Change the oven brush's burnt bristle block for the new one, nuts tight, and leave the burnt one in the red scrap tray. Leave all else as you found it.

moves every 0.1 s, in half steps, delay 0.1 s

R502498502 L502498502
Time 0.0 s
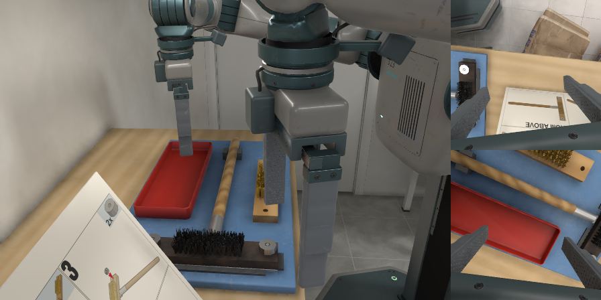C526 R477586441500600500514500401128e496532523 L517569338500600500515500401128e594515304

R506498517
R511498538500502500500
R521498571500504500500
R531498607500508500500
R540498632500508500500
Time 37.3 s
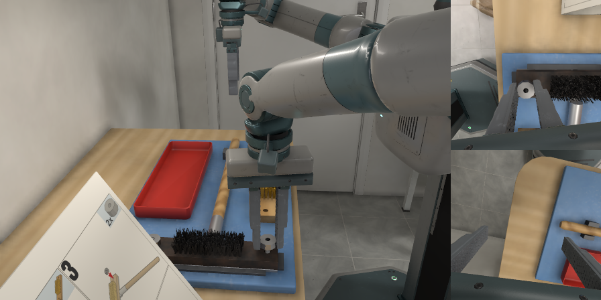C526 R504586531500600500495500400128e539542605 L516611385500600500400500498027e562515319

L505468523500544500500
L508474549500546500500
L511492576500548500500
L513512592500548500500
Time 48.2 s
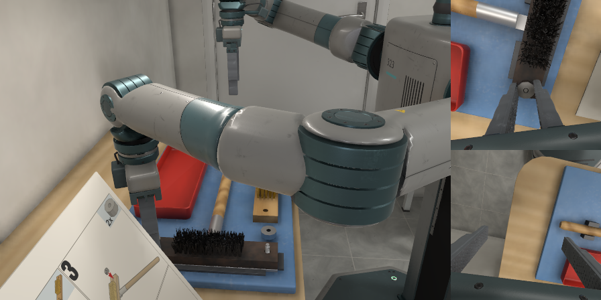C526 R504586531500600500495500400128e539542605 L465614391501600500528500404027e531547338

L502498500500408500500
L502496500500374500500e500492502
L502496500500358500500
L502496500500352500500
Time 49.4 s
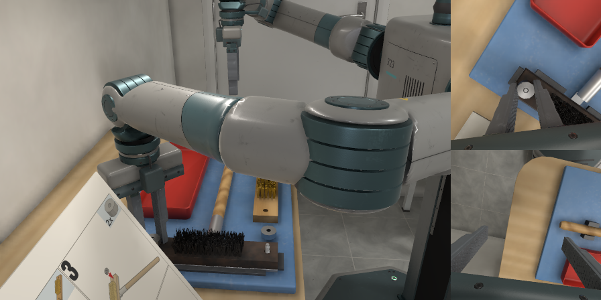C526 R504586531500600500495500400128e539542605 L465614391500600500573500569027e532543337

L502496500500348500500
L502496500500348500500
L502498498500348500500
L502498498500348500500
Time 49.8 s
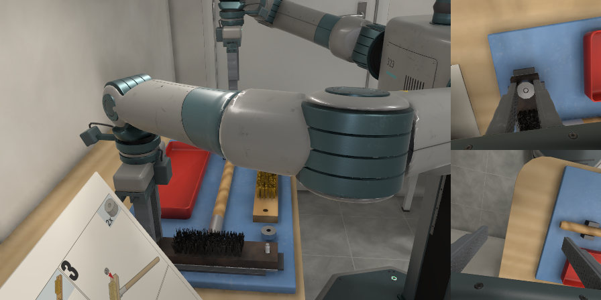C526 R504586531500600500495500400128e539542605 L465614391500600500501500600027e532540338

L502498498500348500500
L502496498500348500500e497482510
L502496498500348500500
L502496498500348500500
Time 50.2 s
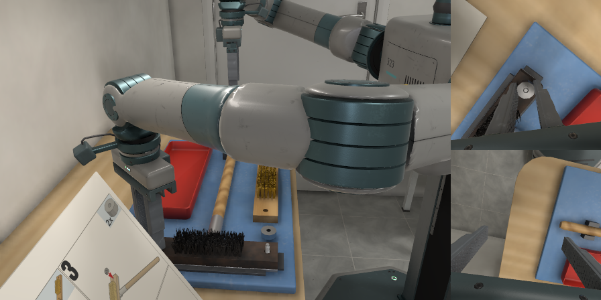C526 R504586531500600500495500400128e539542605 L465614391500600500429500571027e532538338

L502496498500348500500
L504496499500348500500
L504496499500358500500
L504496499500396500500
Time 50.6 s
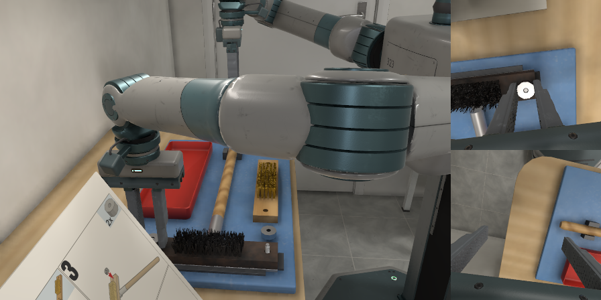C526 R504586531500600500495500400128e539542605 L465614391500600500400500499027e532536339

hold
hold
L504498499500490500500
hold
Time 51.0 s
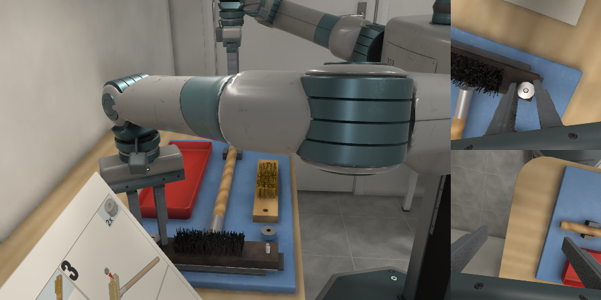C526 R504586531500600500495500400128e539542605 L465614391500600500407500464027e532534339

hold
hold
L502498498500500500511
hold
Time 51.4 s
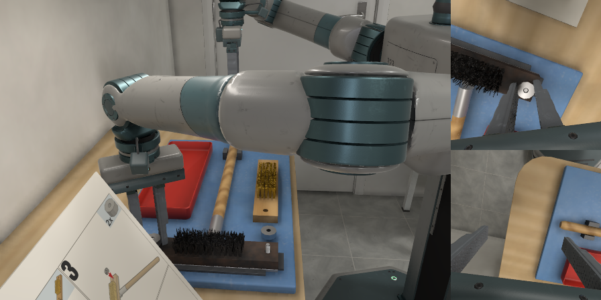C526 R504586531500600500495500400128e539542605 L465614391500600500407500463027e532534339

hold
hold
L502498500500512500500e497498506
L502498500500552500500
L502498498500596500500
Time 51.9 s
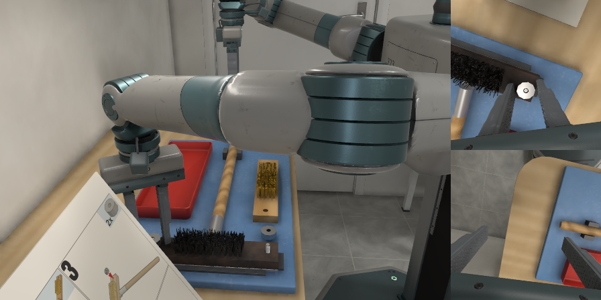C526 R504586531500600500495500400128e539542605 L465614391500600499407500464038e532534340

L502498498500632500500
L502498498500648500500
L502498498500654500500
L502498500500658500500e496516500
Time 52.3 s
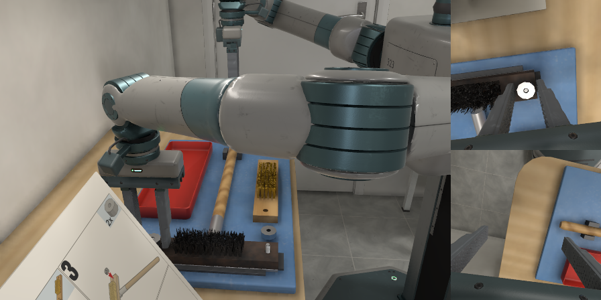C526 R504586531500600500495500400128e539542605 L465614391500600499402500520038e532536339

L502498500500658500500
L502498500500658500500
L502500498500658500500
L502500498502658500500
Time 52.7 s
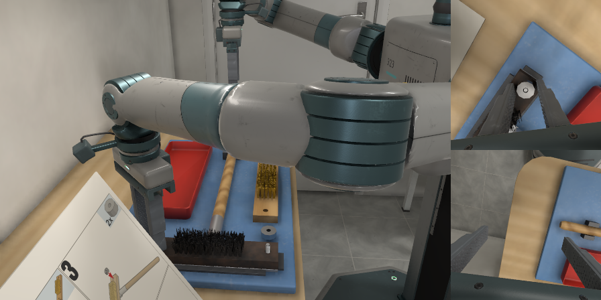C526 R504586531500600500495500400128e539542605 L465614391500600499448500586038e532538339

L502498498500658500500
L502498498500658500500e498512500
L502498498500658500500
L502498498500658500500
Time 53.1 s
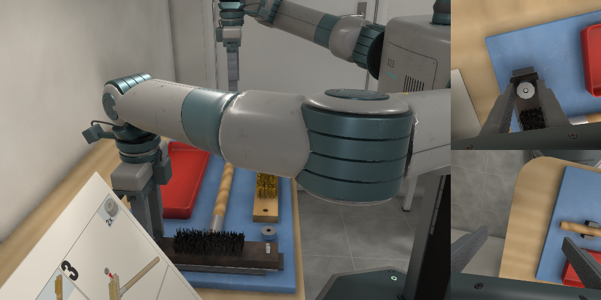C526 R504586531500600500495500400128e539542605 L465614391500600500529500596038e532541338

L502498500500658500500
L502498498500658500500
L502498498500660500500
L502498498500660500500
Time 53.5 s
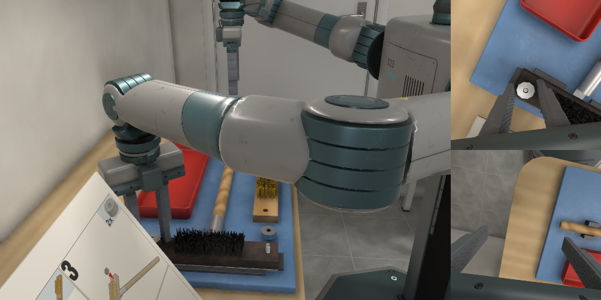C526 R504586531500600500495500400128e539542605 L465614391500600500590500543038e532543337

L502500500500658500500e498510502
L502498500500658500500
L502498500500658500500
L502498500500658500500
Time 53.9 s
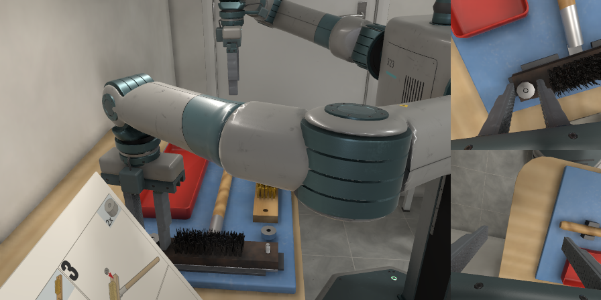C526 R504586531500600500495500400128e539542605 L465614391500600500592500462038e532545337

L502498498500658500500
L502500498500658500500
L502498498500658500500e495506505
L502498498498648500500
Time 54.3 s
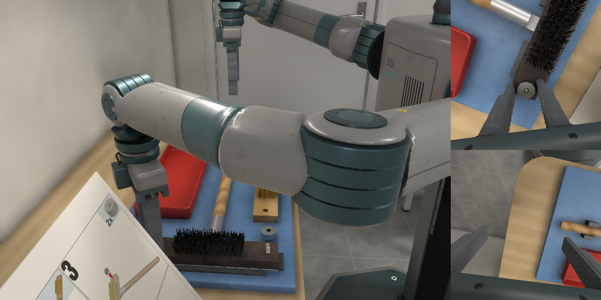C526 R504586531500600500495500400128e539542605 L465614391500600500534500406038e532547337

L502498498500608500500
L502498498500564500500
hold
L502498498500510500479
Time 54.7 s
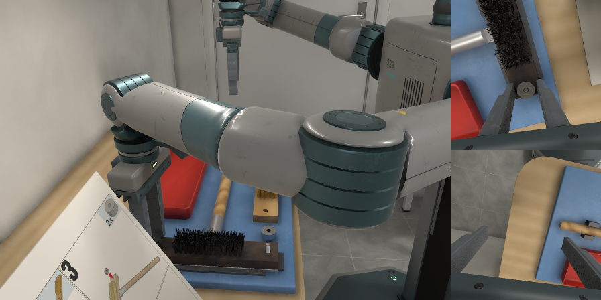C526 R504586531500600500495500400128e539542605 L465614391500600500470500404038e532547337

hold
hold
L502498500
hold
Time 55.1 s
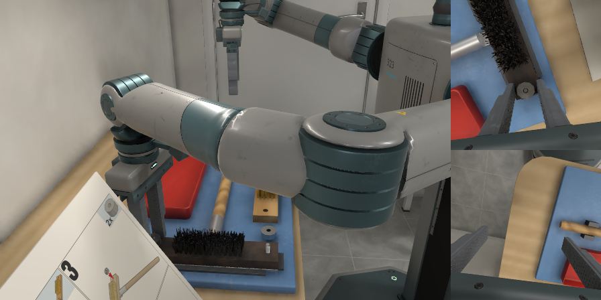C526 R504586531500600500495500400128e539542605 L465614391501600500466500406038e531547337

hold
L502498500500488500500
L502498500500448500500
L502498500500404500500
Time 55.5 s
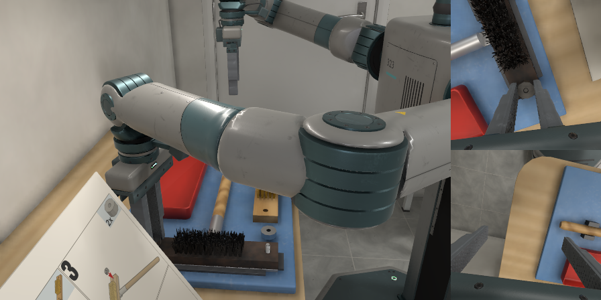C526 R504586531500600500495500400128e539542605 L465614391501600500467500406027e531547337

L502498498500370500500
L502498498500352500500
L502498498500346500500e500490502
L502498498500342500500
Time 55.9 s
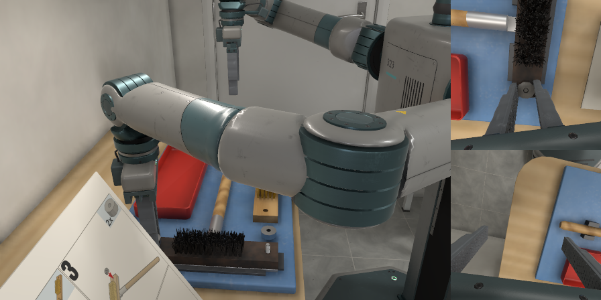C526 R504586531500600500495500400128e539542605 L465614391500600500523500403027e532547337

L502498500500342500500
L502498500500342500500
L502498500500342500500
L502498500500342500500e497488506
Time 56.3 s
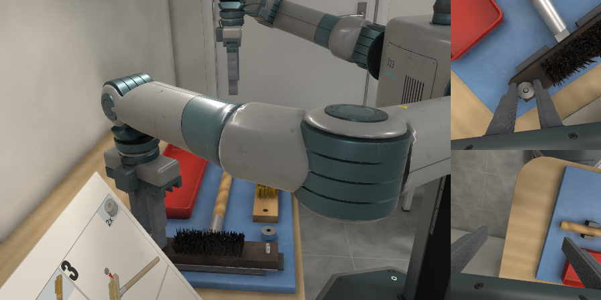C526 R504586531500600500495500400128e539542605 L465614391500600501587500451027e532545337

L502498500500340500500
L502498500500340500500
L502498498500340500500
L502498498500342500500
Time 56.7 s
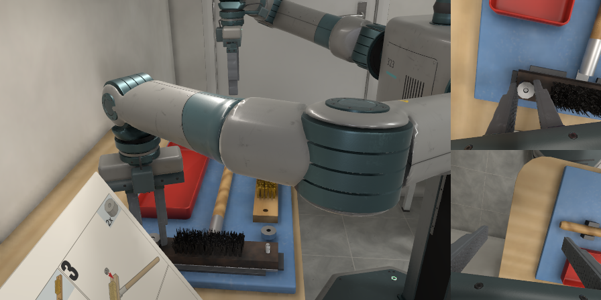C526 R504586531500600500495500400128e539542605 L465614391500600500595500532027e532543337

L502498498500342500500e497486508
L502498498500342500500
L502498498500342500500
L502498500500342500500
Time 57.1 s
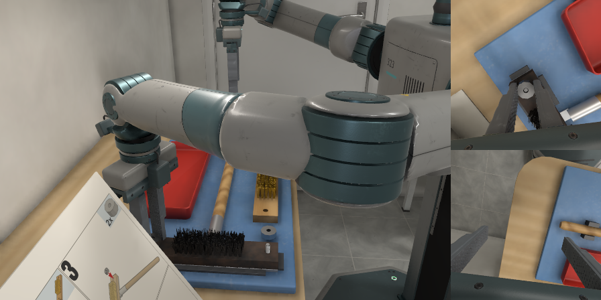C526 R504586531500600500495500400128e539542605 L465613391499600500540500592027e532541338

L502498500500342500500
L502498500500340500500e497482510
L502498500500340500500
L502498498500340500500
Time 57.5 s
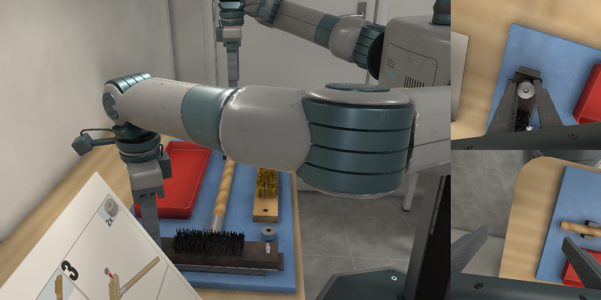C526 R504586531500600500495500400128e539542605 L465613391500600500459500591027e532539338

L502498498500342500500
L502498498500342500500
L502498498500342500500
L502498500500352500500
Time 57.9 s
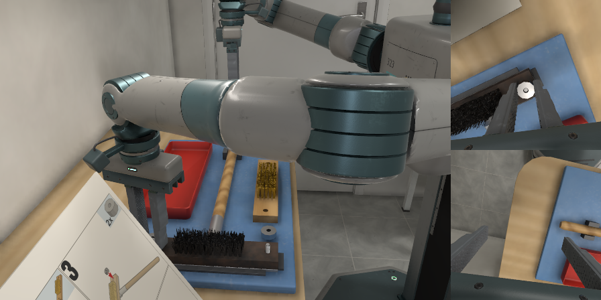C526 R504586531500600500495500400128e539542605 L465613391500600500405500531027e532536339

L502498500500392500500
hold
hold
L502498498500490500500
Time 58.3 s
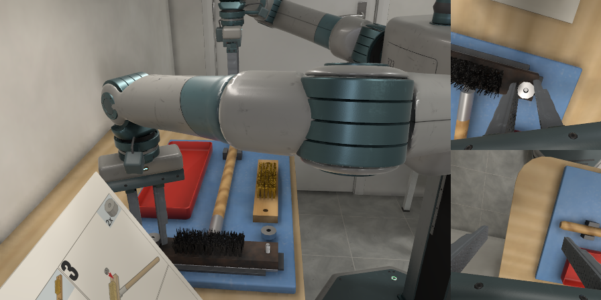C526 R504586531500600500495500400128e539542605 L465613391500600500405500467027e532535340

hold
hold
hold
L502498498500500500511
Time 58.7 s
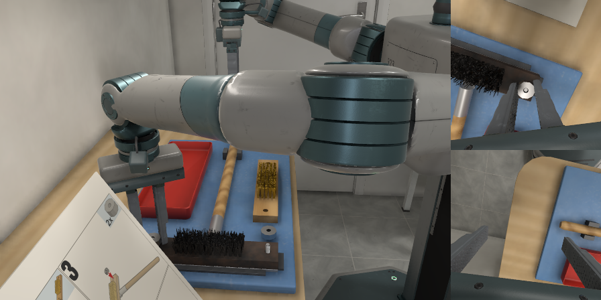C526 R504586531500600500495500400128e539542605 L465613391500600500407500463027e532534340

hold
hold
hold
L502498500500510500500e497496506
L502498500500550500500
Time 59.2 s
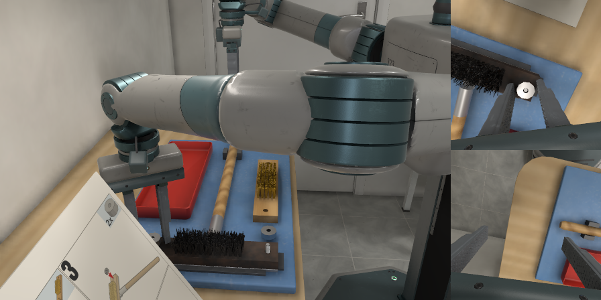C526 R504586531500600500495500400128e539542605 L465613391500600500407500463038e532534340

L502498500500596500500
L504498499500632500500
L502500498500648500500
L502500498502654500500
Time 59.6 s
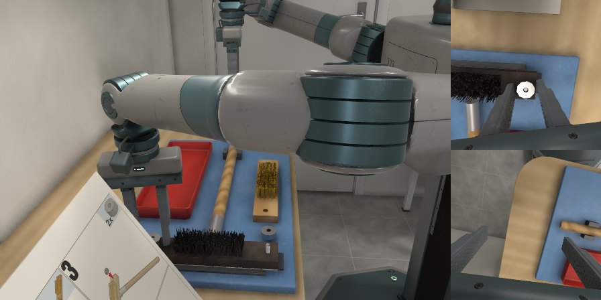C526 R504586531500600500495500400128e539542605 L465613391500600499400500500038e532535340

L502500498502658500500
L502498500502658500500e498516498
L502498498500658502500
L502498500500658502500
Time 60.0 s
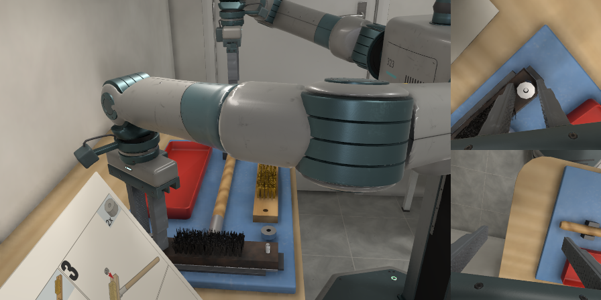C526 R504586531500600500495500400128e539542605 L465613391500600500432500573038e532538338

L502498498500658500500
L502498498500658500500
L502498498500658500500
L502500498500658500500e496514501
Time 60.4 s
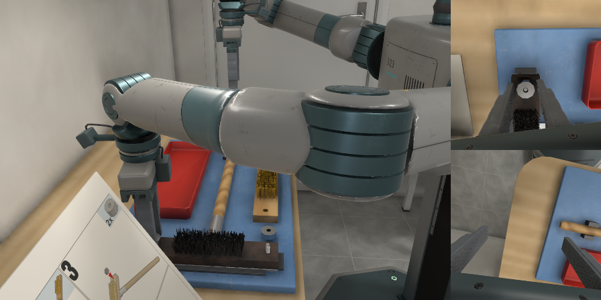C526 R504586531500600500495500400128e539542605 L465613391500600500508500600038e532540338

L502500500500658500500
L502498500500658500500
L502498500500660500500
L502498498500660500500
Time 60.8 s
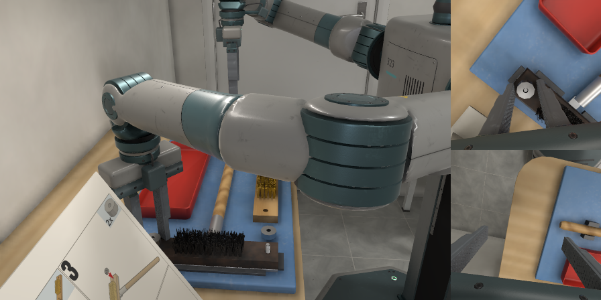C526 R504586531500600500495500400128e539542605 L465613391500600500579500561038e532542338

L502498498500660500500
L502498498500658500500e498510502
L502498498500658500500
L502498498500658500500
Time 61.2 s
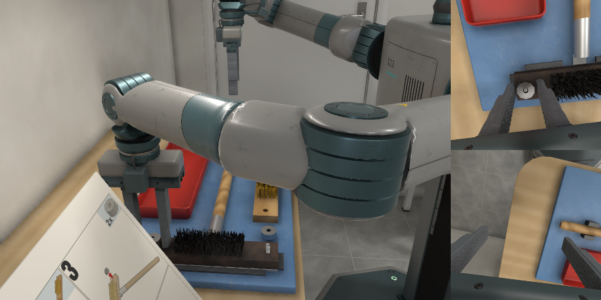C526 R504586531500600500495500400128e539542605 L465613391500600500598500481038e532545337

L502498498500658500500
L502498498500658500500
L502500498500658500500e496510503
L502498500500658500500
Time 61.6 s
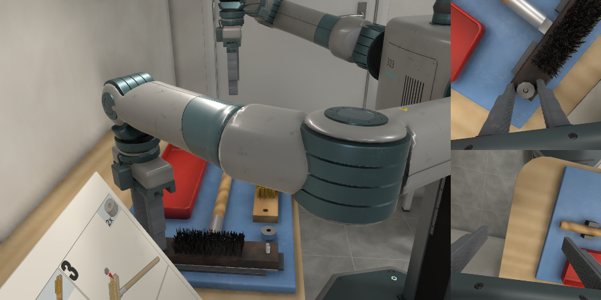C526 R504586531500600500495500400128e539542605 L465613391500600500552500415038e532546337

L502498500500648500500
L502498500500608500500
hold
hold
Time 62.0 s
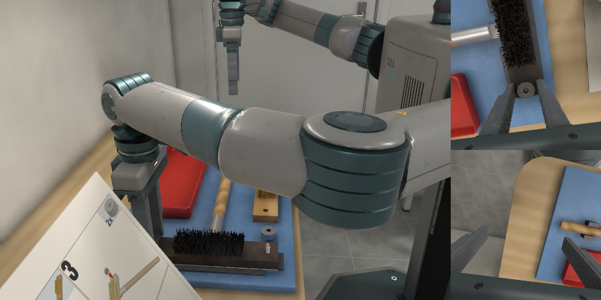C526 R504586531500600500495500400128e539542605 L465613391500600500478500402038e532547337

L502498498500510500479
hold
hold
hold
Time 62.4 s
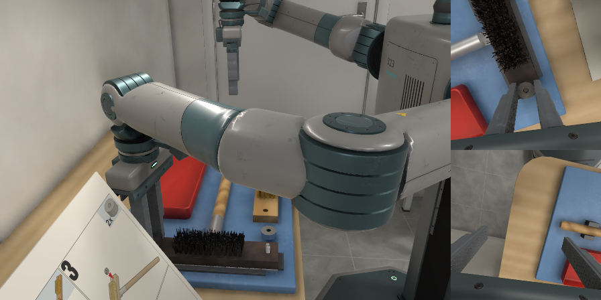C526 R504586531500600500495500400128e539542605 L465613391500600500466500406027e531547337

L502498498500488500500
L502498498500448500500
L502498498500404500500
L502498498500370500500e497488506
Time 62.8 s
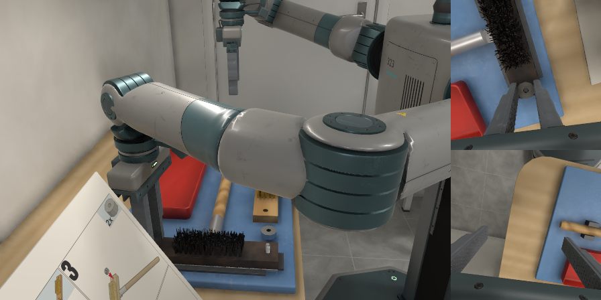C526 R504586531500600500495500400128e539542605 L465613391500600500478500402027e531547337

L502498500500352500500
L502498500500346500500
L502498498500342500500
L502498498500342500500
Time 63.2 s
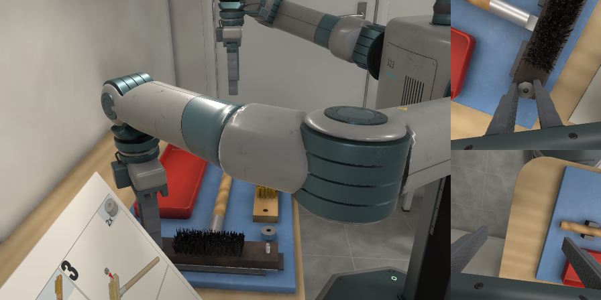C526 R504586531500600500495500400128e539542605 L465613391500600500551500414027e532546337

L502498498500342500500
L502498498500342500500
L502498498500340500500e497488506
L502498498500340500500
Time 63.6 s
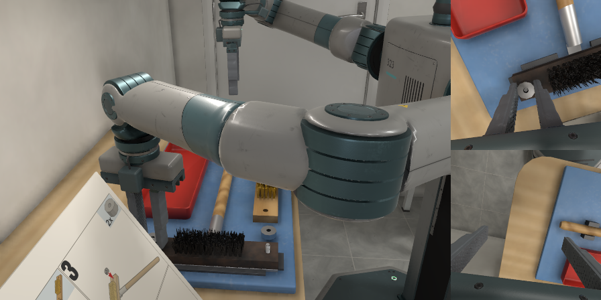C526 R504586531500600500495500400128e539542605 L465613391500600500598500480027e532545337

L502498498500340500500
L502498498500342500500
L502498498500342500500
L502498498500342500500e497484508
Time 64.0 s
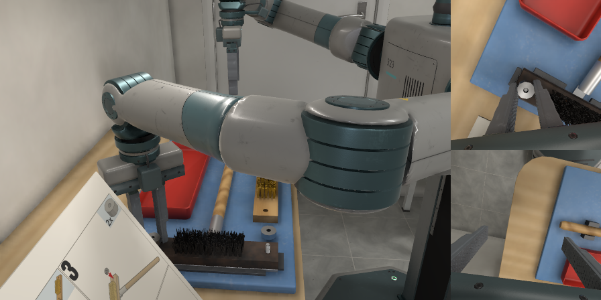C526 R504586531500600500495500400128e539542605 L465613391500600500580500560027e532543337

L502498498500342500500
L502498498500342500500
L502498498500342500500
L502498498500340500500
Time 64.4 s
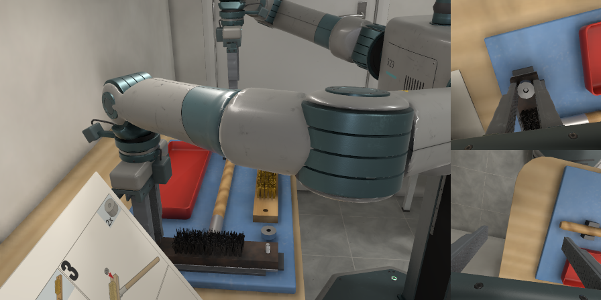C526 R504586531500600500495500400128e539542605 L465613391500600500510500600027e532540338

L502498498500340500500
L502498498500340500500e497482510
L502498498500342500500
L502498498500342500500
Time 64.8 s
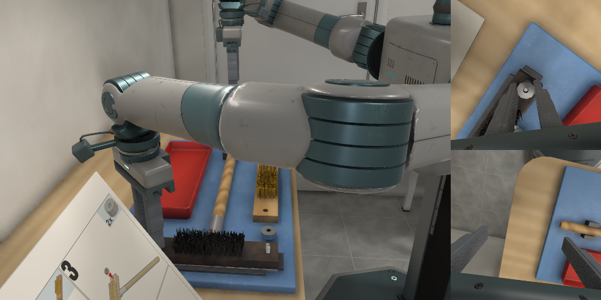C526 R504586531500600500495500400128e539542605 L465613391500600500433500574027e532538338

L502498498500342500500
L502498498500342500500
L502498498500352500500
L502498498500392500500
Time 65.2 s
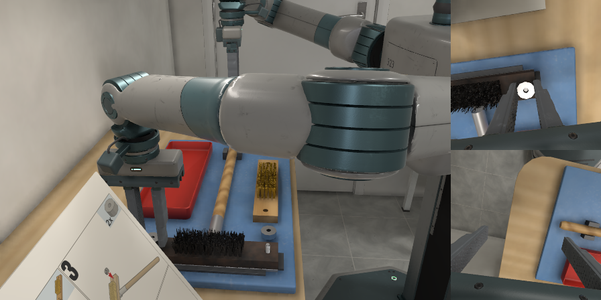C526 R504586531500600500495500400128e539542605 L465613391500600500400500500027e532536339

hold
L502498498500472500500
hold
hold
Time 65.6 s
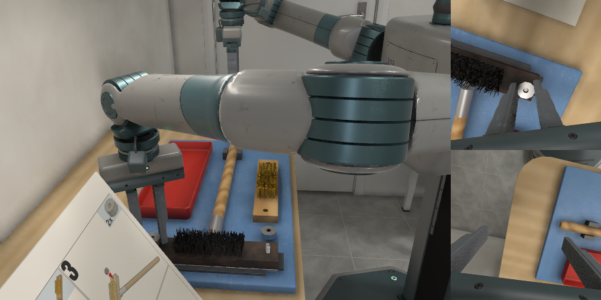C526 R504586531500600500495500400128e539542605 L465613391500600500407500464027e532534339

hold
hold
L502498498500500500511
hold
hold
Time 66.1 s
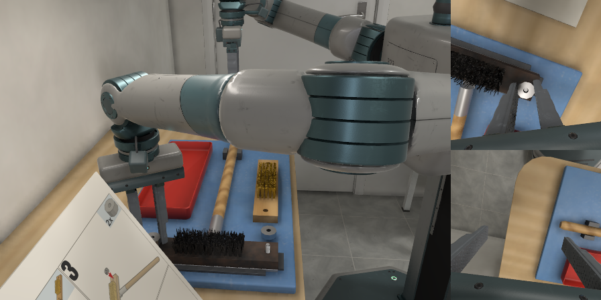C526 R504586531500600500495500400128e539542605 L465613391500600500407500463029e532534339

hold
L502498500500510500500
L502498500500552500500
L502498500500596500500
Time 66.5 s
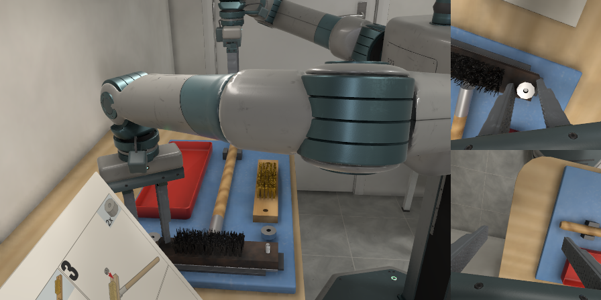C526 R504586531500600500495500400128e539542605 L465613391501600500406500465038e532534340

L502500500500632500500e498516498
L502500498500648502500
L504500499500654502500
L504498499500658500500
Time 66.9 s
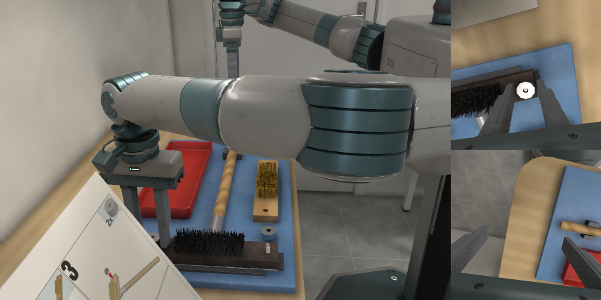C526 R504586531500600500495500400128e539542605 L465613391500600500405500530038e532536339

L502498500500658500500
L500498498500658500500e496514501
L502498498500658500500
L502498498500658500500
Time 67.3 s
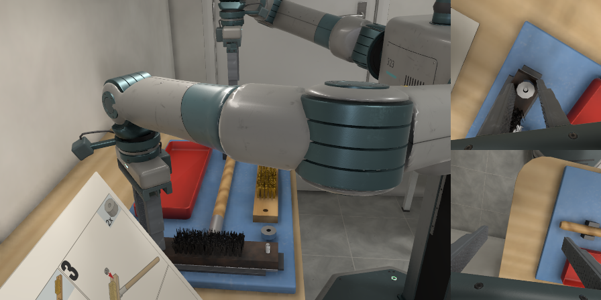C526 R504586531500600500495500400128e539542605 L465613391500600500458500591038e532539338

L502498500500658500500
L502498500502658500500
L502498498500658500500
L502500498500658500500
